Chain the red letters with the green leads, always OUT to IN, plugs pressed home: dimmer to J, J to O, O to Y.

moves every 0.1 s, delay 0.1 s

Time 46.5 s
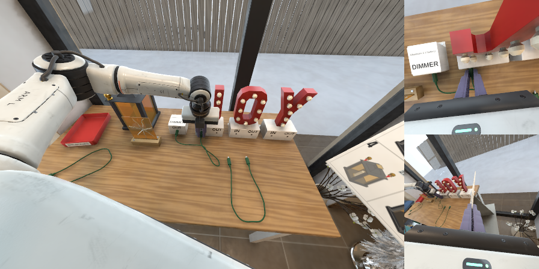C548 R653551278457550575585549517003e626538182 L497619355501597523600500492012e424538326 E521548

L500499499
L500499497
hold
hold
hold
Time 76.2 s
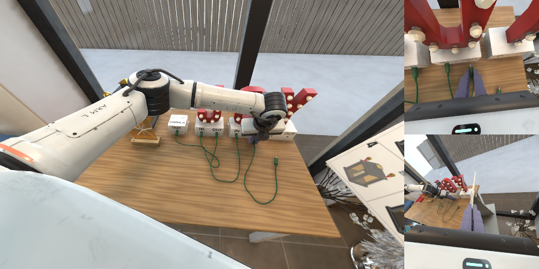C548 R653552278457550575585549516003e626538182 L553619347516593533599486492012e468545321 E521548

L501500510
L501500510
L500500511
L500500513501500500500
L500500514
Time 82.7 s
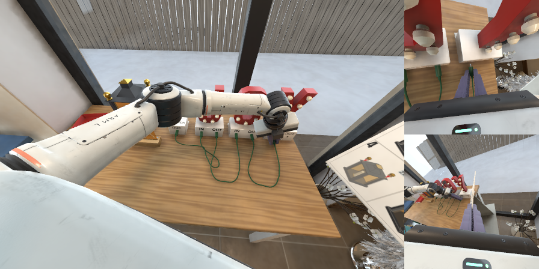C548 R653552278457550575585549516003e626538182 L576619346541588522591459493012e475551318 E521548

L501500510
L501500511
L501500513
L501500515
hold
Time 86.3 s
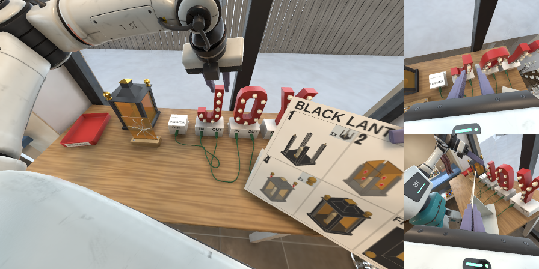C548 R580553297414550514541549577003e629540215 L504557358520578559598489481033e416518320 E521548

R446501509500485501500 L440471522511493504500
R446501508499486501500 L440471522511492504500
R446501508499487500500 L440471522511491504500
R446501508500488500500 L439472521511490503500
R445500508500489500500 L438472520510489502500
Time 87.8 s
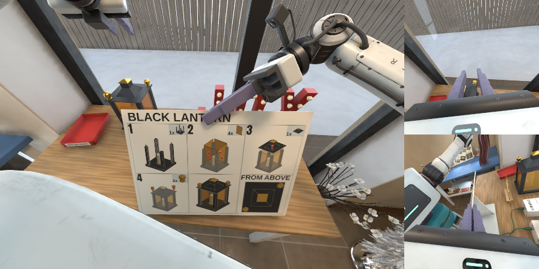C548 R492554309418549472500550587003e591538272 L438527378487550586599500515033e382524299 E521548

R445492506
R445491505500502501500
R445491505500504501500
R445494505499505500500
R446500505499505500500e460489510
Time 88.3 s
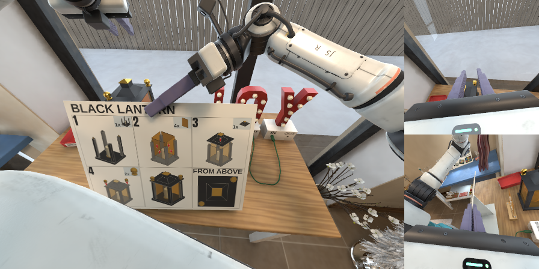C548 R462550311417549474502549587003e570534280 L438527378487550586599500515033e382524299 E521548

R455513505500504500500
R467526504500503500500
R483530503
R495526502
R501515501
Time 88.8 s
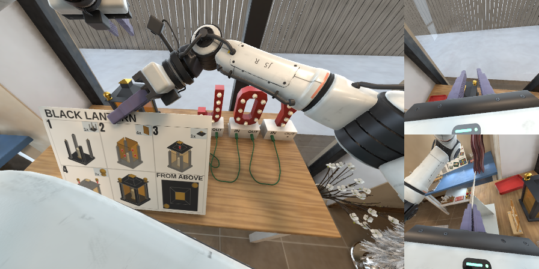C548 R443561313415549478506549587003e560538282 L438527378487550586599500515033e382524299 E521548

R502505500
hold
hold
hold
R500499500500500499533
hold
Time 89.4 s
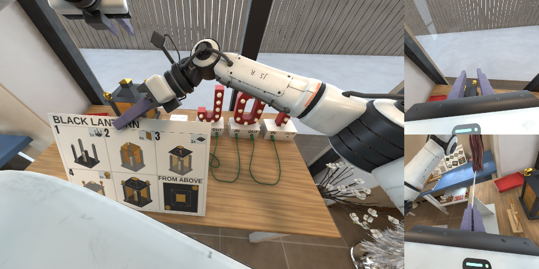C548 R444563313416549479507549587003e560538282 L438527378487550586599500515033e382524299 E521548

hold
hold
hold
hold
R500501500499500500520
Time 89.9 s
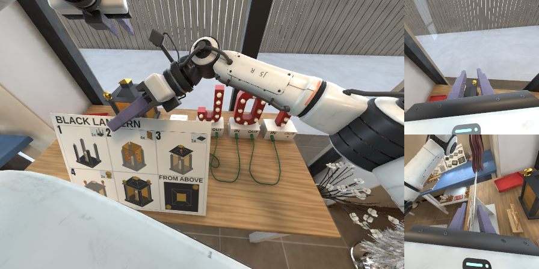C548 R443563313416550479507549587036e559538283 L438527378487550586599500515033e382524299 E521548

R500499501
R500496502
R501489506
R501481510
R501473515
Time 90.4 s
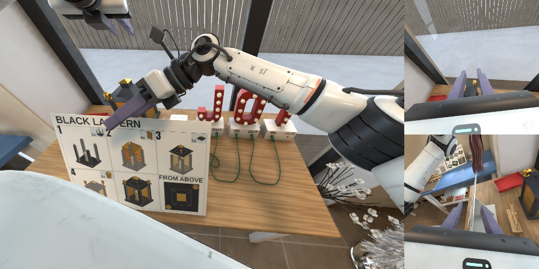C548 R444558316416550478507550586056e557536283 L438527378487550586599500515033e382524299 E521548

R501470517
R501478513
R500490506
hold
hold
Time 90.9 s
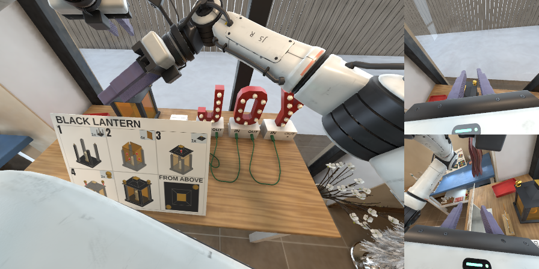C548 R444549321416550478507550586056e551531282 L438527378487550586599500515033e382524299 E521548

R510501500500499501500
R524500501499499502500
R544498502497499503500
R559495502497498502500
R562491503500499500500
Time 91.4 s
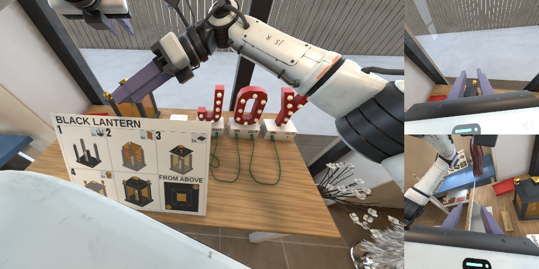C548 R461548322415546476504552585056e565534282 L438527378487550586599500515033e382524299 E521548

R556488503502500499500
R543488502502501498500
R530491502501501498500
R515495501501500498500
hold
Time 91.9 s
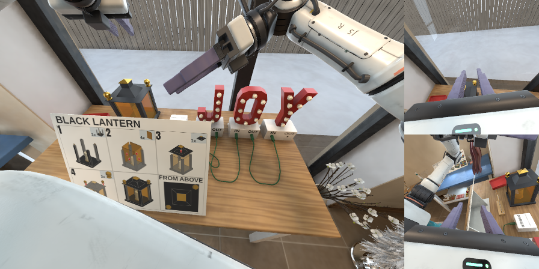C548 R482543323415549478507550586056e579531278 L438527378487550586599500515033e382524299 E521548

hold
R500500500
hold
hold
hold
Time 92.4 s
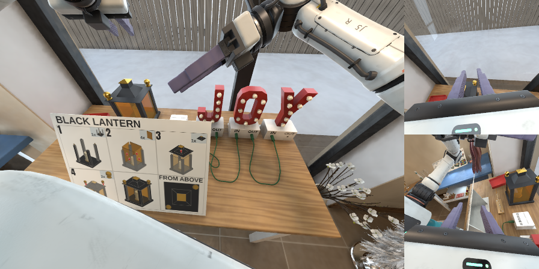C548 R482543323416550478507549587056e578531278 L438527378487550586599500515033e382524299 E521548

hold
hold
hold
hold
hold
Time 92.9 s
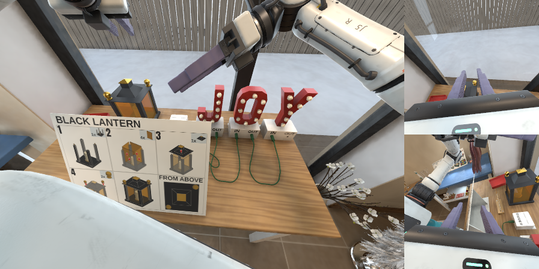C548 R482543323416550478507549587056e578531278 L438527378487550586599500515033e382524299 E521548

done
